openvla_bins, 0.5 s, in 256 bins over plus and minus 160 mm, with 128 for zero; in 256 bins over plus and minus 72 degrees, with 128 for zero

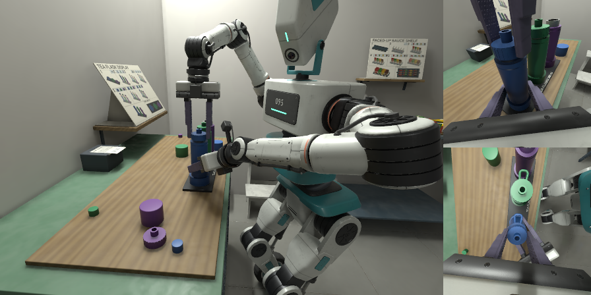R -74 -43 708, -2 94 33, 99 6 -10, 50. L -76 66 746, -53 23 81, 80 -19 57, 57. Base. Camera 394, 2 -94 -33

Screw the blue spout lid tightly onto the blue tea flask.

128 128 128 128 122 126 129 128 128 128 128 128 128 91 128 128 128
